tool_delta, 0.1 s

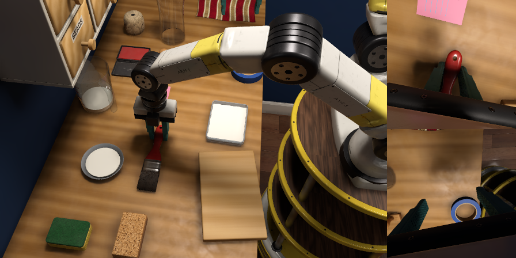R 155 727 1043, 0 100 0, 100 0 4, 100. L -103 880 640, 0 100 0, 99 0 -14, 30. Camera 894, 0 80 60, 100 0 0

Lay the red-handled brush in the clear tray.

L500500500500500500470
